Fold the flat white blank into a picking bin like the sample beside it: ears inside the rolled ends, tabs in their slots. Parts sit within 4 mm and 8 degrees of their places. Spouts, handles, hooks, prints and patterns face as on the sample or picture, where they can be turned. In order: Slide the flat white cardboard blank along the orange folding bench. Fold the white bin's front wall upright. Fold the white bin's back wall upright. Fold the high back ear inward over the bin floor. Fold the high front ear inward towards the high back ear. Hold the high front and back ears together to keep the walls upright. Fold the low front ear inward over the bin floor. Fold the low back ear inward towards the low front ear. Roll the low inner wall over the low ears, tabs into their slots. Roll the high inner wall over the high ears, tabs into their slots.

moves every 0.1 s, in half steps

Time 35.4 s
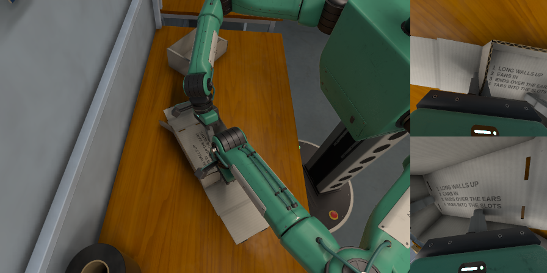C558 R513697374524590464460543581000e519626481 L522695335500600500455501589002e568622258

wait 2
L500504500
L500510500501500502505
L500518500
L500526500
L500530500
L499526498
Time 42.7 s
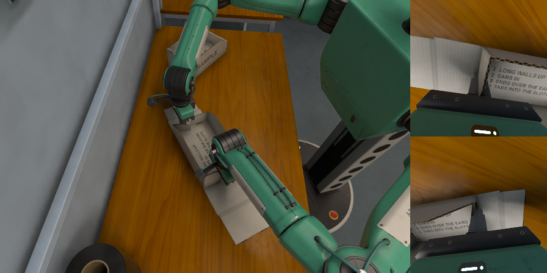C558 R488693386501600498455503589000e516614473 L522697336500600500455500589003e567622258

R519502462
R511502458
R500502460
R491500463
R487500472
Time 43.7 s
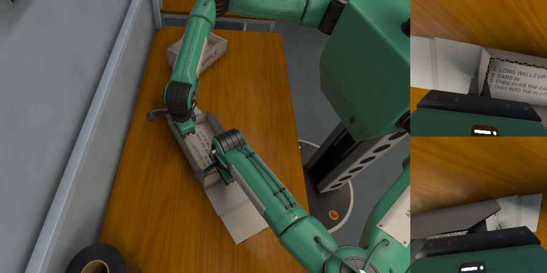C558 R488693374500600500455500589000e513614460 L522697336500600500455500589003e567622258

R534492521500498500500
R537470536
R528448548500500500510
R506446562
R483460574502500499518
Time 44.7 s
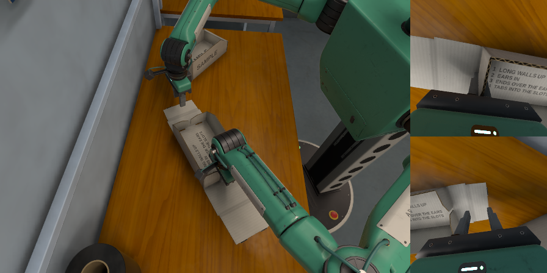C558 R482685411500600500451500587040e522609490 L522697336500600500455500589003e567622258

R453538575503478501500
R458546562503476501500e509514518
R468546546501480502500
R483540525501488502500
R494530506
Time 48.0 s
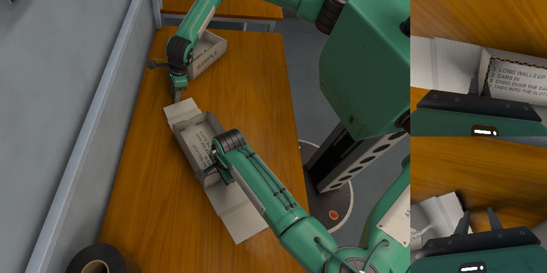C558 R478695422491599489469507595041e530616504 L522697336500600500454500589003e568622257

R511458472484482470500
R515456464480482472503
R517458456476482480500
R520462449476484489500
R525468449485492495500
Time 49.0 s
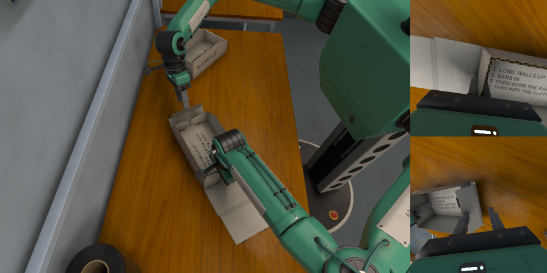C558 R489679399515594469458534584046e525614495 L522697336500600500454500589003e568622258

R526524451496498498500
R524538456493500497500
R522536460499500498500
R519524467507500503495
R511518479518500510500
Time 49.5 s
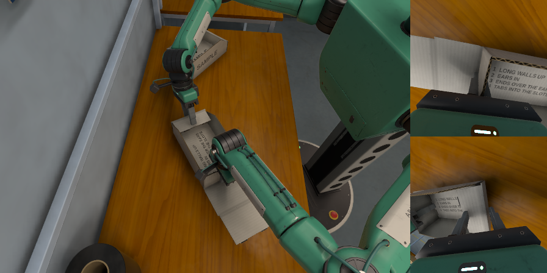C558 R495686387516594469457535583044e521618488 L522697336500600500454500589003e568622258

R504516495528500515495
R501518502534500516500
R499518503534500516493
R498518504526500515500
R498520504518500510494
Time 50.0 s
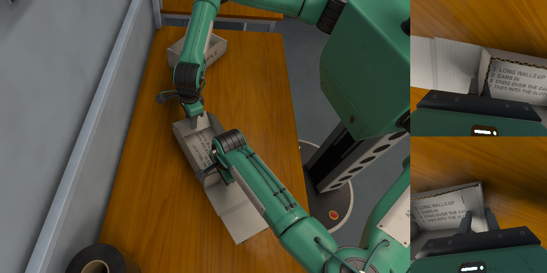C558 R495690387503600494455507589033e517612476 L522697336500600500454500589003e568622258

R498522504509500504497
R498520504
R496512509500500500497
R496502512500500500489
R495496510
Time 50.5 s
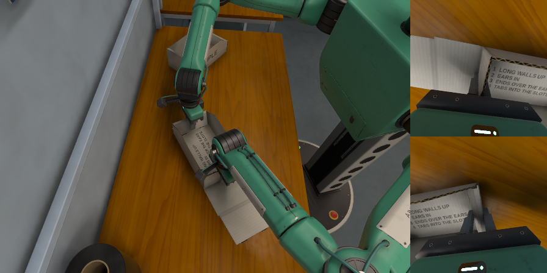C558 R494694388500600499454501589023e516612475 L522697336500600500454500589003e568622258

R495494510502500499490
R495494510503500501490
R495496510503502501490
R495496510504502502490e500492500
R496498509504500502491e498492494
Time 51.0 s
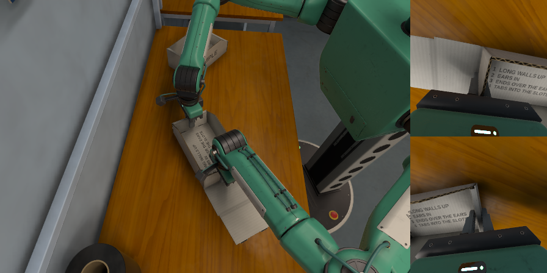C558 R494693389501600498455502589015e517612476 L522697336499600501454499589003e568622257

R497498507504500502492
R496498505503500501493
R498498504503500501495
R499498503503500501495
R499498503501500502495
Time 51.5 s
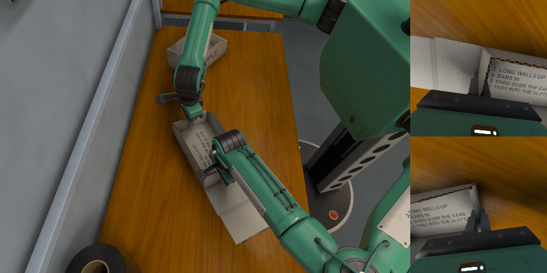C558 R493693389500600499454501589009e516611475 L522697336500600500454500589003e568622258

hold
hold
R500508500500500500500
R499520498
R499526498
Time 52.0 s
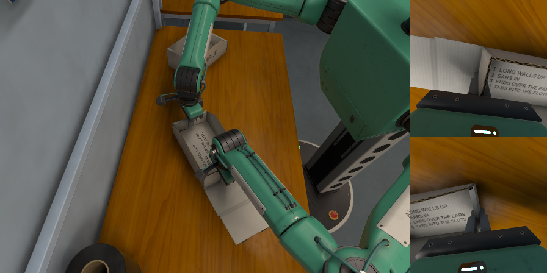C558 R493693390500600500454500589009e516611475 L522697336500600500455500589003e568622258

R499536498
R500544500
R500548500
R500550500
R502548499
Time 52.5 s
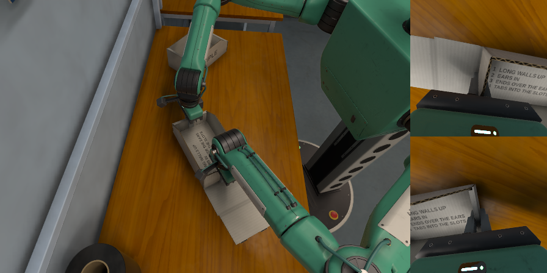C558 R493695389499600500454500589010e516613475 L522697336500600500455500589003e567622258

hold
R503540501
hold
hold
R503538501501500497505 L505508497
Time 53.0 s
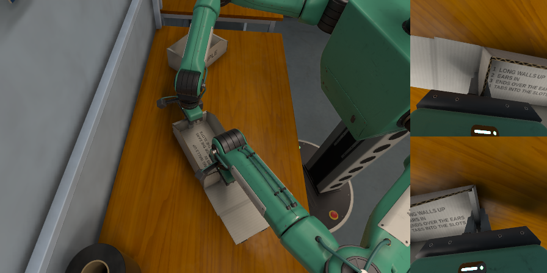C558 R493696389499600500454499589009e516613474 L522697336500600500455500589003e568622258

R501540502 L505498497500500500519
R502538503 L505496497
R500532504 L503490498500500500510
L500470500
L497446499
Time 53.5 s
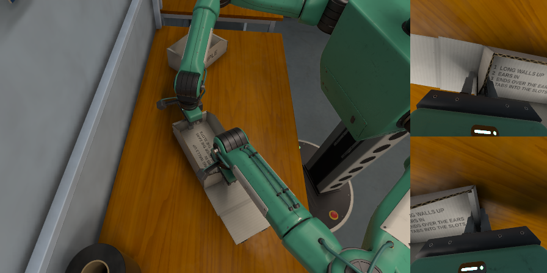C558 R493698389499600500454500589009e516614474 L523694335500600500454500589023e568620257

L496420500
L498406497500502500510
L510420475e525454475
L525444449500500500507
L536478425
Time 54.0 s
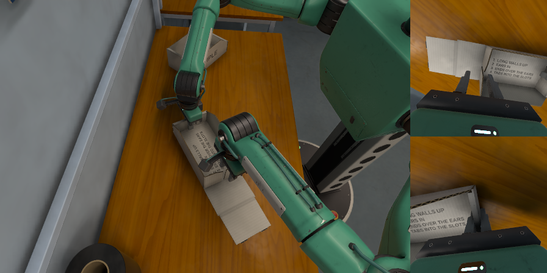C558 R493698389499600499454500589009e516615475 L524674331499600500455500589040e574610251

L542510412
L544532408
L543540411e584516445
L543542414e583514452
L543544414499502498500e584518457
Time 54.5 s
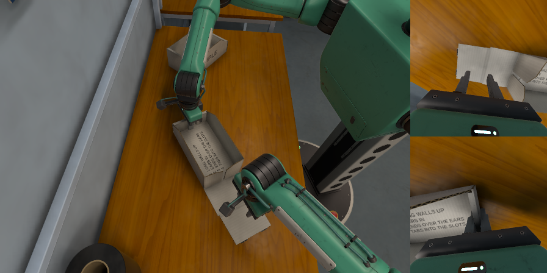C558 R493698389499600499454500589009e516614475 L536679307499600500455499589040e597614235

L540544413499510498500e582516465
L536542414496520498500e578510470
L530542420496526498500
L526542432496526498500
L515538460499516498500
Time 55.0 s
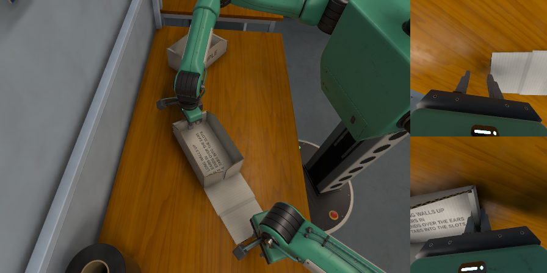C558 R493698389499600500454500589009e516614475 L546691284500600499470501595040e617617227

L504534488500506500500
L498526501
L498518504
hold
L498506501499500498503
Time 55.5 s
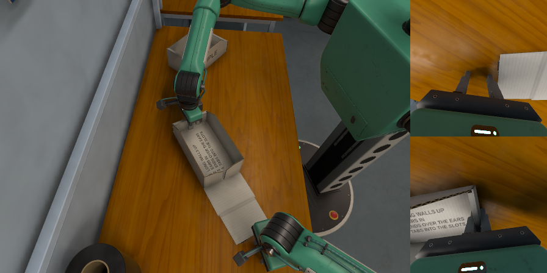C558 R493698389499600500454500589009e516614474 L548698281500600499475501597040e618619227

L498506501499500498503
hold
hold
hold
L492504514
L489502524
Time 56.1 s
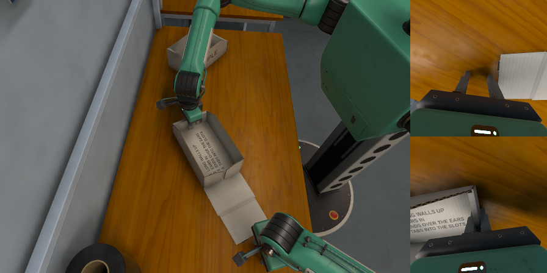C558 R493698389499600500454500589009e516614474 L547698281501600499475501597042e617619227

L488500526
L491500520
L493500511
hold
hold
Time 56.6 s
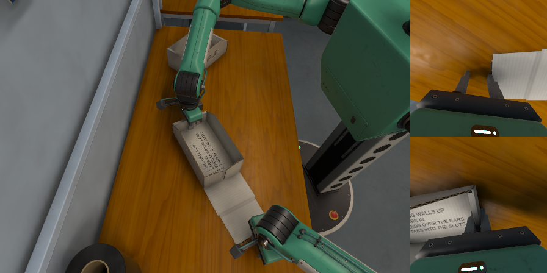C558 R493698389499600500454500589009e516614475 L546698284501600498475502597041e614620228

L496500505497500514500
L497498502494500528500
L497498502492500533500
L496496505492498533500e532500494
L500496507495486522500
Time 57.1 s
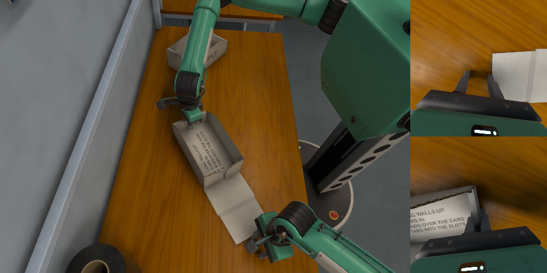C558 R493698389500600500454500589009e516614474 L546697284479597492474502596042e621620227

L502498511498472508500
L505498511501464502500
L505498511501464502500
L506498510501464502500
L506496510504466500500
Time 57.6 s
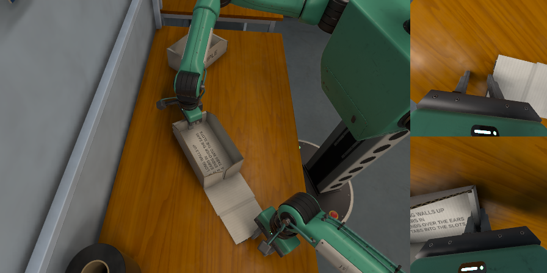C558 R493698389500600500454500589009e516614474 L548697285479596484445502583042e619622227

L501490509514484491500
L497478507523502488509
L494462509529510489500e525480494
L492450510531514490532e528478492
L490440514532516494500e528478492
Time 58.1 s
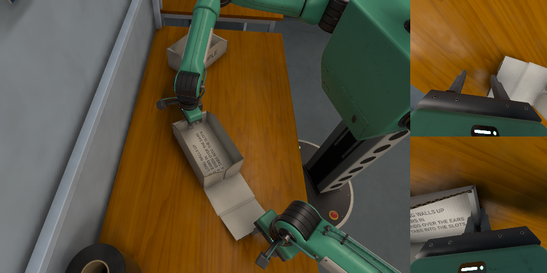C558 R493698389499600500454500589009e516614474 L549691286488599499443494582058e624618226

L485436521533518500520
L479440530530518507500
L472442539525516513500
L468446554516508511500
L464448567509502506500
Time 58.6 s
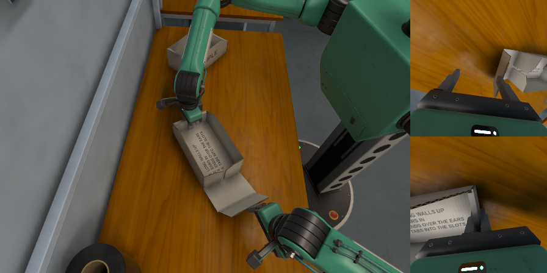C558 R493698389500600500454500589009e516615475 L543674295486595528457468585088e625616226

L461452577505500504500
L459460580503500501500
L457470586e408480530
Re498508494 L457480589
L455492590e407492540
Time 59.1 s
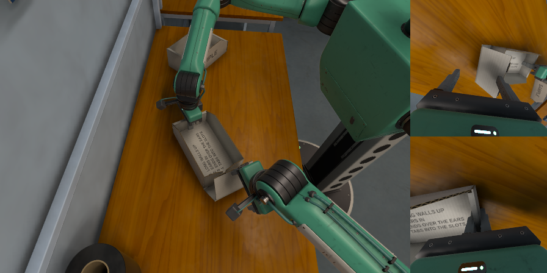C558 R493698389500600500454500589009e516614475 L531664317485594530457466584088e602611233

L456506587e410504545
L462524578
L464536567
L474548549
L483554532500500500497
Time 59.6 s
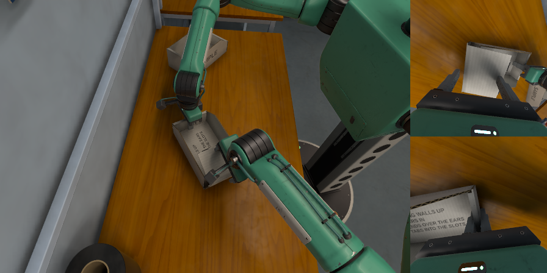C558 R493698389500600499454500589009e516614474 L522671336485594530457466584088e582614244

L483544530497500499500
L483530532491500496493
L491522520482500490500
L501524502473500487488
L505528492466500484500e451480550
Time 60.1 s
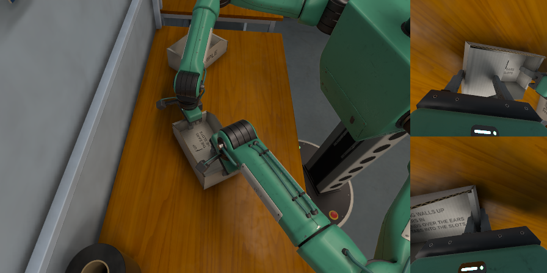C558 R493698389500600499454500589009e516614475 L519679342490597521456477587070e571615253

L505534492468500483487e454484550
L504538491478500488500e471498533
L502544492490500495487e486516516
R502532503502500499500 L503538489e500516500
L502536492501500502490
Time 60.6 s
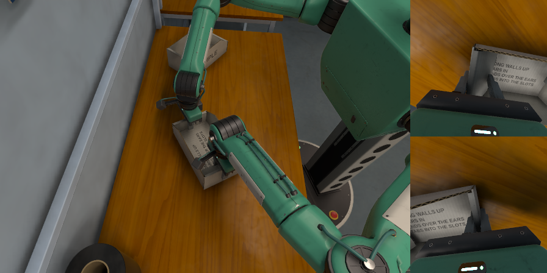C558 R493698389500600499454500589009e516614474 L520688339500600499455501589042e565614261

L504520488501500502490
L504510491500500500486
L505500490
L505496490500500500490
L505496490499500498490
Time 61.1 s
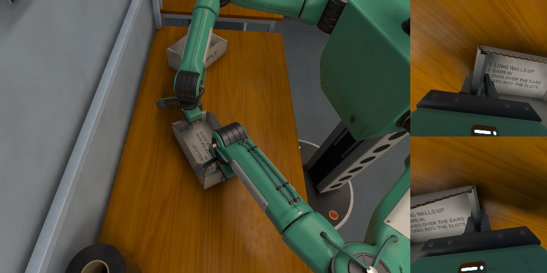C558 R493698389500600499454501589009e516614475 L521691337499600501455498589024e567616258

L505494492496500498490
L501494494496500498490
L501496497499500498491
L501498497499500498492
L499500498497500499493
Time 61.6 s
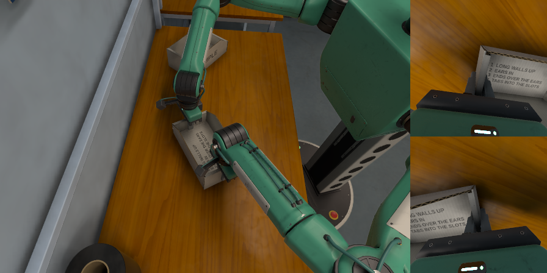C558 R493698389500600499454501589009e516614475 L522690335500600501455499589012e568615257

L498500501497500499494
L498498501499500498495
L498498501500500500495
L498498504500500500495
L498500504500500500507
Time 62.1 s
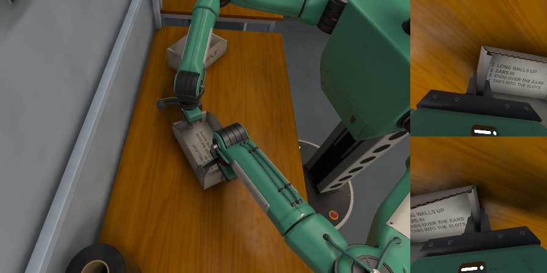C558 R493698389500600499454500589009e516614474 L522690335500600500455500589009e568615258

L498510501
L498522501
L498534501
L498542501
L498540501
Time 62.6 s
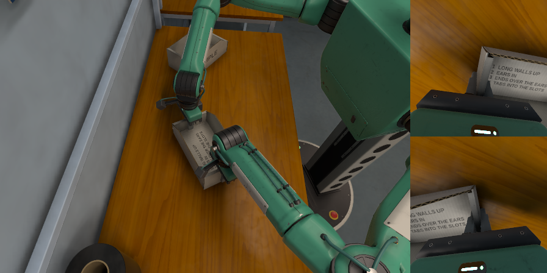C558 R493698389500600499454500589009e516614474 L522693335500600499455500589010e567617258

L499536503
L499534503
L499534503
L499536503
Le500512500
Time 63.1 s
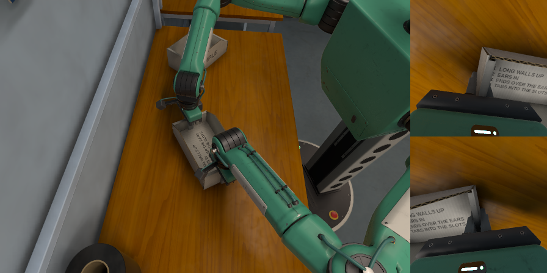C558 R493698389500600499454500589009e516614474 L522695335500600499455501589010e567619258

L501536502
hold
hold
hold
hold
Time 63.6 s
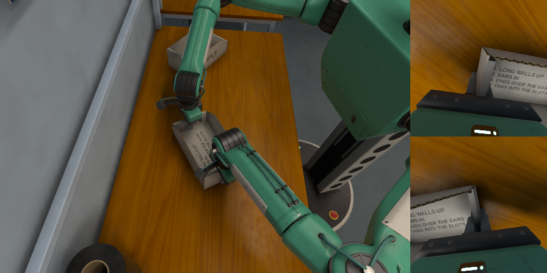C558 R493698389500600499454500589009e516614474 L522696335500600499455501589009e567618258

R503514505502500499490 L499516503502500499490
R503498505502500499513 L501500502502500499513
R503494505 L501496502
R504488502 L502490503503500501514
R504464500 L504478502
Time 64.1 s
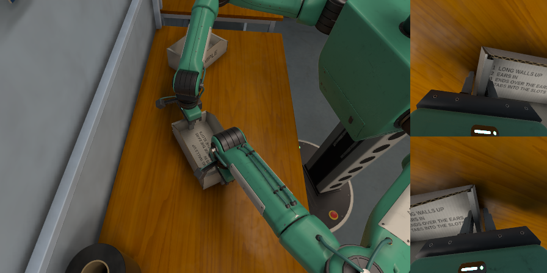C558 R493696390500600500454500589022e516613475 L522694335500600500455500589023e567618258

R506442498 L504458500
R505432497e501486502 L504440500e502468499
R505438497e502468499 L503428501500500500505e503460498
R508460490 L501422502e501462502
R512484481 L505420497499500498512e507462496
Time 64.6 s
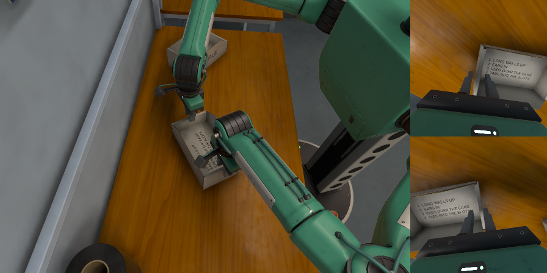C558 R494681388500600500454500589022e517605476 L522675335500600500455500589038e569609257

R510506482 L510422486e516462488
R507516489 L515428474500500500513
R506520494 L517432468
R503524498 L519444467500500500507
R501522502 L516456473
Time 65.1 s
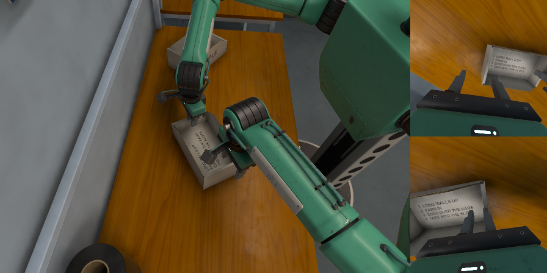C558 R495685385500600500454500589022e516607473 L526657328499600500455500589060e576600251

R501526502 L512470481
R501526502 L505486490
L501496497
hold
hold
hold
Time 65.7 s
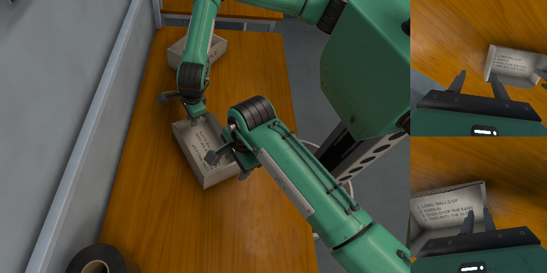C558 R495685385499600501454499589023e516607472 L527654326500600500455500589060e578598249

hold
R499496503
R499468506496500498513
R492436521
R488416541498500501519
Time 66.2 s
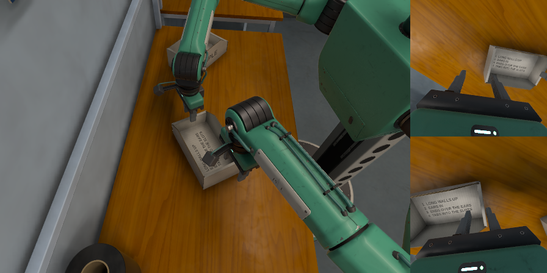C558 R493676388500600500455500589046e517604475 L526654326500600500455500589060e578598249

R481420552e518464540
R478430554500500500508e519468538
R481446545
R485460533
R493476519
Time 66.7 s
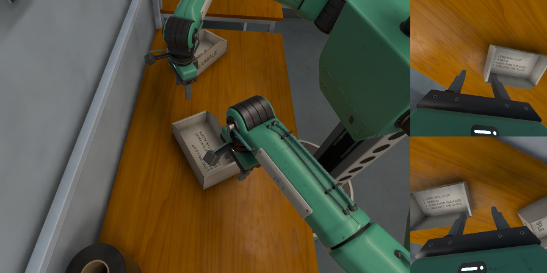C558 R488660400500600500455500589060e522597486 L527654326500600500455500589060e579598249

hold
hold
hold
hold
hold
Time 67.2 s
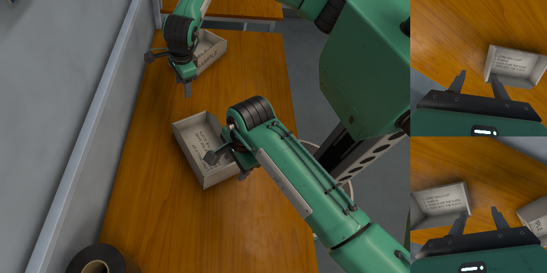C558 R488660400500600500455500589060e522596486 L527654326500600500455500589060e579598249

R503500501
hold
hold
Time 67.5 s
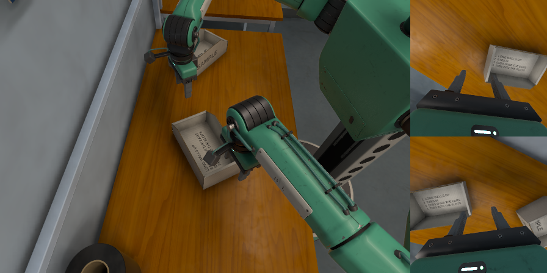C558 R488660400500600500455500589060e522596486 L527654326500600500455500589060e578598249

hold
hold
hold
hold
hold
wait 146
done
